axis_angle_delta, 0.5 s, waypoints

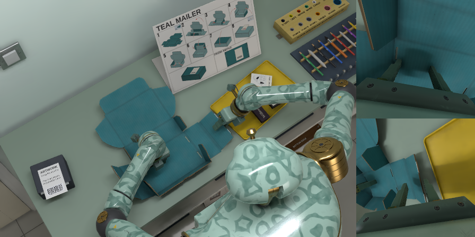R 429 -219 54, 19 39 -90, -2 -91 -40, 41. L 450 70 15, 4 0 -100, -1 -100 0, 72. Base. Camera -100 333 1570, 38 -26 -89, -57 -82 -1

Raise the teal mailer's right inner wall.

right position: 0.3 2.3 1.1; rotation: -0.98 0.13 0.13 2.6; gripper: 2.9
left position: -0.1 0.0 -1.2; rotation: -0.04 0.22 -0.98 0.4; gripper: 7.2
base: 0.0 0.0 0.0
